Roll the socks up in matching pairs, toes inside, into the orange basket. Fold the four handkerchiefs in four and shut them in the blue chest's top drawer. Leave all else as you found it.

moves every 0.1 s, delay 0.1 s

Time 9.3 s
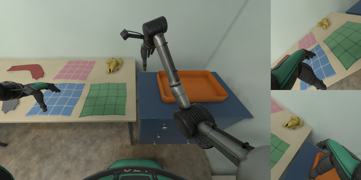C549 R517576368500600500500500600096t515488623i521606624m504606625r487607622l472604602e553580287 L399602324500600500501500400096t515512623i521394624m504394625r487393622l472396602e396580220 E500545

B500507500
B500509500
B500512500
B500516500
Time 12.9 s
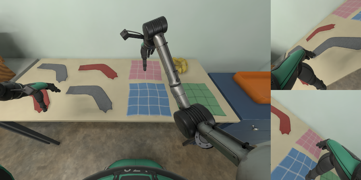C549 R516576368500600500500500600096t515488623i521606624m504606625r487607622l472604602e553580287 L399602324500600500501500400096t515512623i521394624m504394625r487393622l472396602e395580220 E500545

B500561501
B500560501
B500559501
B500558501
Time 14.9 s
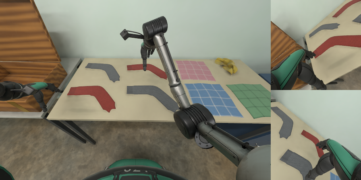C549 R516576368500600500500500600096t515488623i521606624m504606625r487607622l472604602e551580287 L399602324500600500501500400096t515512623i521394624m504394625r487393622l472396602e394580220 E500545

B500525501
B500523500
B500520500
B500517500
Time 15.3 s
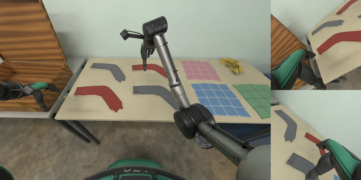C549 R516576368500600500500500600096t515488623i521606624m504606625r487607622l472604602e552580287 L399602324500600500501500400096t515512623i521394624m504394625r487393622l472396602e394580220 E500545

B500515500
B500512500
B500509500
B500506500
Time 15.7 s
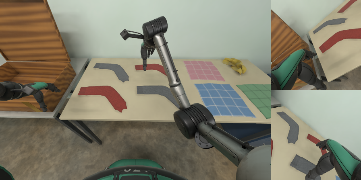C549 R516576368500600500500500600096t515488623i521606624m504606625r487607622l472604602e552580287 L399602324500600500501500400096t515512623i521394624m504394625r487393622l472396602e395580220 E500545

hold
hold
hold
hold
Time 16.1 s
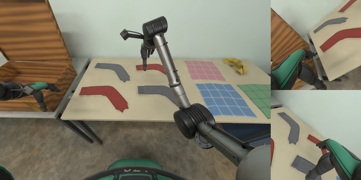C549 R516576368500600500500500600096t515488623i521606624m504606625r487607622l472604602e553580287 L399602324500600500501500400096t515512623i521394624m504394625r487393622l472396602e395580220 E500545

hold
L501499502m500501500r500501500
R500502498500497500500t500506501i500494501m500494500r500494500l500496502 L511496515500501500500t500494501i500506501m500506500r500506500l500504502
R501504497500494500500t500511501i500489501m500488500r500488500l500491504e510503499 L522493529t500489501i500511501m500512500r500512500l500509504
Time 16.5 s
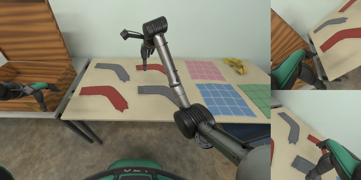C549 R516576368500600500500500600096t515488623i521606624m504606625r487607622l472604602e553580287 L399602325500600500501500400096t515512623i521394624m504394625r487393622l472396602e395580221 E500545

R502505497500493500500t500511501i500488501m500488500r500488500e515503499 L528492536500501500500t500488501i500512501m500512500r500512500
R502505497500493500500t500512500i500488500m500488500r500488500l500496502e515502499 L529492537500501500500t500487500i500512500m500512500r500512500l500504502
R501505496500492500500t500506500i500498500m500498500r500494500l501495503e513502498 L528491537501502500500t500495500i500502500m500502500r500506500l501505503
R501505495500492500500t500513500i500495500m500497500r500495500l501493503e512502498 L528490537501502500500t500488500i500506500m500503500r500506500l501507503
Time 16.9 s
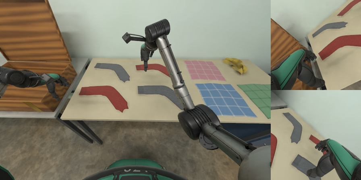C549 R517578367500600500492500600079t515500624i521593626m504594625r488594622l472596606e558581286 L408599336500600500499500400078t515500624i521407626m504407625r488406622l472404606e392577236 E500545

R501506495499493501500t500502500i500499500m500498500r500498500l500492502e513502498 L528491537t500498500i500501500m500502500r500502500l500508502
R501506496499493501500t500503500i500496500m500495500r500496500l500495501e513502499 L529491537501501500500t500497500i500504500m500505500r500504500l500505501
R501505497500492500500i500496500m500495500e513501499 L530491537501502500500i500503500m500505500
R501505496500492500500t500510500m500498500e512501498 L529491538501502500500t500486499i500506500m500503500r500502500
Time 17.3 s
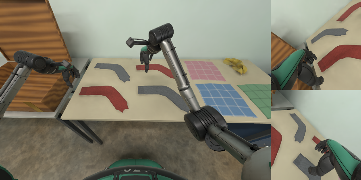C549 R517580365500600500479500598064t515508624i521587626m504588625r488587622l472587609e563582285 L421595354500600500497500400064t515491624i521413626m504412625r488413622l472413609e396577254 E500545

R501504495500493500500t501526496i500488499m500494499e512500498 L528490538501502500500t500499500i500501500m500502500
R501505495500493500500t500498500i500500499m500498500e513500498 L529491537t500503500
R501505496500493501500i500503500e513500499 L530491537501502500500i500499500
R501505496499493501500e512499499 L529491537
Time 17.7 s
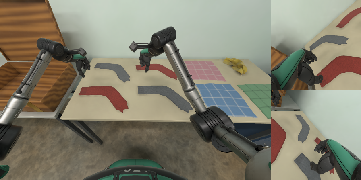C549 R517583363501600501469500595041t516524623i521579625m504583625r488585622l472587609e568582285 L432592370500600499494499400057t515488624i521416626m504415625r488415622l472413609e407576271 E500545

R501505496499492500500m500501500e512499499 L529491537501502500500
R501504496500492500500e511499498 L529490537
R501505496500493500500e509501497 L528491537501501500500
R501504496500493501500 L526491534501501500500
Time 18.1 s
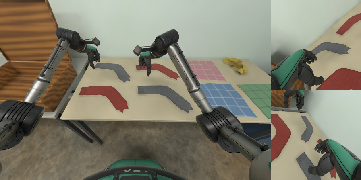C549 R518585361500600500458500591060t515510625i521584625m504584625r488585622l472587609e573581284 L444588385500600499492499400059t515490624i521416626m504416625r488415622l472413609e419570286 E500545

R501503498 L517494522501501500500
L507498508
R499500499
hold
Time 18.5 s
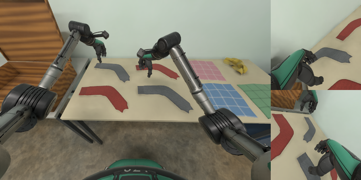C549 R518586360500600500453500588060t515510625i521584625m504584625r488585622l472587609e575582283 L451586395500600499490499400059t515490624i521416626m504416625r488415622l472413609e427563293 E500545

L500499500
hold
B502501500
B506505500
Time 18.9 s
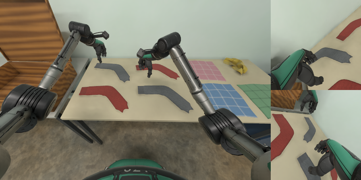C549 R518586360500600500453500588060t515510625i521584625m504584625r488585622l472587609e575582283 L452586395500600500490500400059t515490624i521416626m504416625r488415622l472413609e428564293 E500545

B512510500
B519515500
B525520500
B530524500
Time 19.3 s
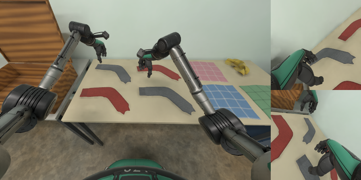C549 R518586361499600500453499588060t515510625i521584625m504584625r488585622l472587609e573582285 L452586395500600500490500400059t515490624i521416626m504416625r488415622l472413609e426564295 E500545

L499501501 B533526500
B535528500
B536529500
B537529500
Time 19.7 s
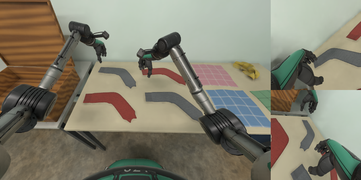C549 R518586360499600500453500588060t515510625i521584625m504584625r488585622l472587609e573582285 L452586395500600500490500400059t515490624i521416626m504416625r488415622l472413609e426564295 E500545

B535528501
B532526501
B528522500
B523518500
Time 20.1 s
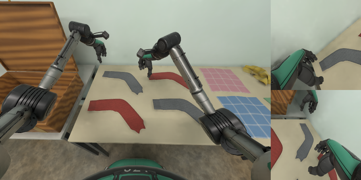C549 R518586360500600500453500588060t515510625i521584625m504584625r488585622l472587609e575582282 L452587394500600500490500400059t515490624i521416626m504416625r488415622l472413609e428564293 E500545

B517513500
B510508500
hold
hold
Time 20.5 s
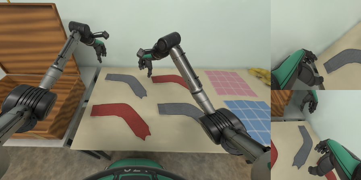C549 R518586360500600500453500588060t515510625i521584625m504584625r488585622l472587609e575582282 L452587394500600500490500400059t515490624i521416626m504416625r488415622l472413609e428564292 E500545

hold
hold
hold
hold
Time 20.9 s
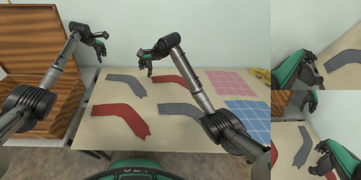C549 R518586361499600500453500588060t515510625i521584625m504584625r488585622l472587609e575582284 L452586395500600500490500400059t515490624i521416626m504416625r488415622l472413609e427564294 E500545

hold
hold
R500501499 L500500499
R500507500e500507501 L500507500e502509501
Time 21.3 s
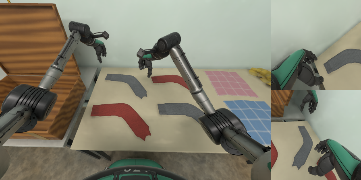C549 R518586360500600500453500588060t515510625i521584625m504584625r488585622l472587609e575582283 L452586395500600500490500400059t515490624i521416626m504416625r488415622l472413609e427564293 E500545

R500515500e500516502 L500516501e504520502
R500524501499500500500e501524503 L501525500499500500500e504529502
R500527501e501526502 L501528501e503532502
R500526500e501526502 L500527501e502531502
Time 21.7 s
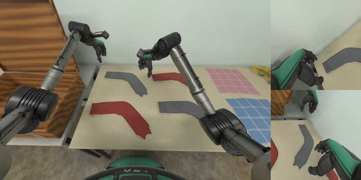C550 R518587359499600500453500588060t515510625i521584625m504584625r488585622l472587609e575583282 L452587393500600499490499400059t515490624i521416626m504416625r488415622l472413609e429566292 E500545

R500521500e501525503 L500521500e500528503
R500519500e501524505 L500519499e500527503
R500519500e501524505 L500519499e500528504
R500520500e501525505 L500519500e500528504
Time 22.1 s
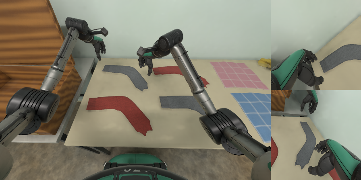C552 R518587355499600499453500588060t515510625i521584625m504584625r488585622l472587609e576583279 L452588389500600499491499400059t515490624i521416626m504416625r488415622l472413609e429568289 E500545

R500517500e501525506 L500517500e500528505
R500511499e500523509 L500511500e500527506
R500503499501500500500 L501502499e501516504
Le501505502
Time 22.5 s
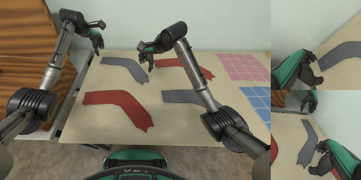C555 R518584350499600499453500588060t515510625i521584625m504584625r488585622l472587609e576583277 L452584385500600499491499400059t515490624i521416626m504416625r488415622l472413609e429569286 E500545

R500496499 L500495499501500500500
hold
hold
R499513503t500502500i500498500m500498500r500498500l500498500 L501513507t500498500i500501500m500502500r500502500l500502500
